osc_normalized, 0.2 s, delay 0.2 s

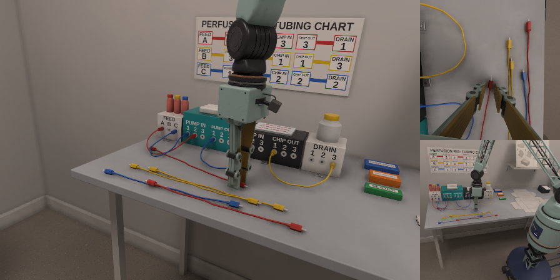R 575 -364 24, 0 0 -100, 17 99 0, 26. Base. Camera 358 259 343, 42 -85 -32, -89 -46 6

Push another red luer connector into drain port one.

[0.000, 0.000, 0.000, 0.000, 0.000, 0.000, 0.82, 0.000, 0.000, 0.000]
